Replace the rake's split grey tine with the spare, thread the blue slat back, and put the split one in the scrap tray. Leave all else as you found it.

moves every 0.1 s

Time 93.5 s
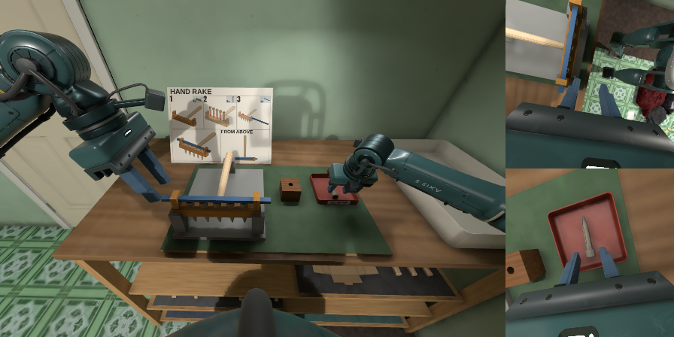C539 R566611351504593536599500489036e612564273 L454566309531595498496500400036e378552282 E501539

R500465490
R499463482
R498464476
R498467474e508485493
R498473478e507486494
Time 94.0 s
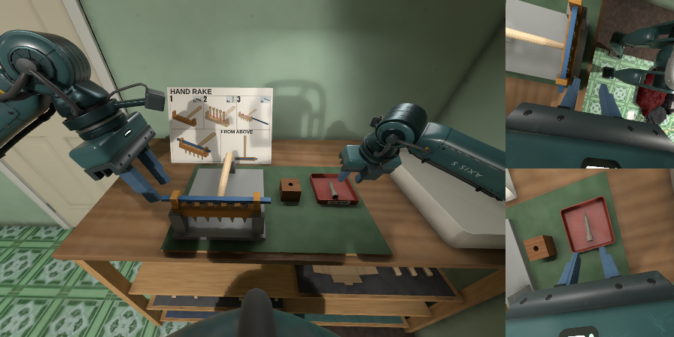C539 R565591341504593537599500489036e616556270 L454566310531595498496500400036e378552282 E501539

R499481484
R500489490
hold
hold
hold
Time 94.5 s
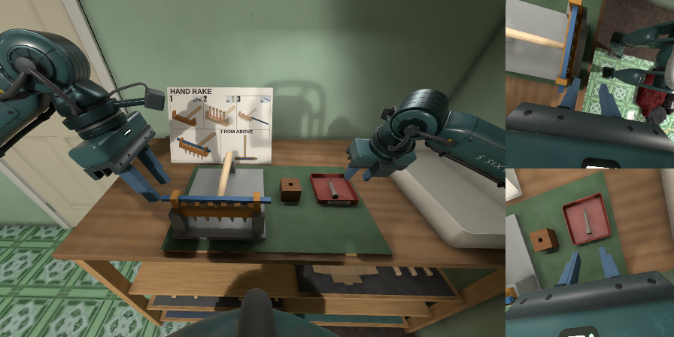C539 R564585336504593536599500489036e617553268 L454565310531595498496500400036e378551282 E501539

R499500500500500499500
hold
hold
hold
hold
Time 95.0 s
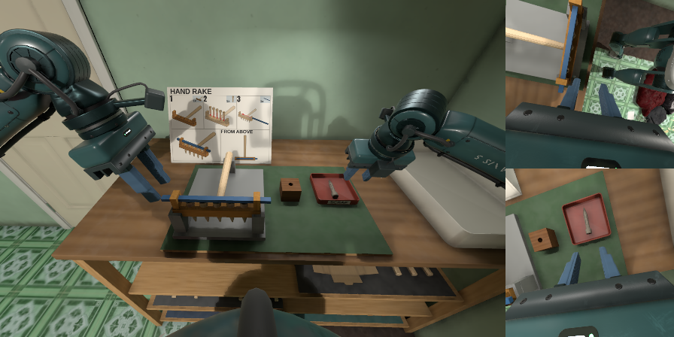C539 R564585336505593536599499489036e617553269 L454565310531595498496500400036e378551282 E501539

hold
hold
hold
hold
hold
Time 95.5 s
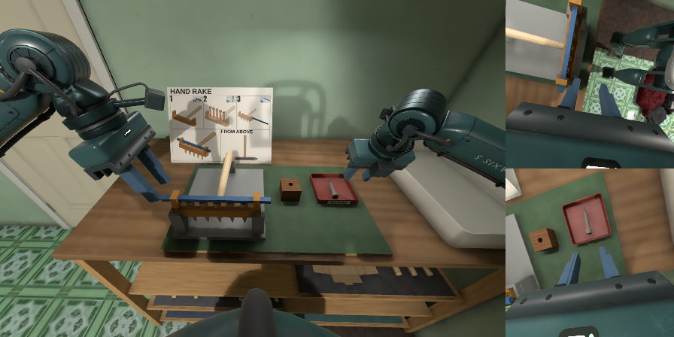C539 R564585336505593536599499489036e617553269 L454566310531595498496500400036e378551282 E501539

done
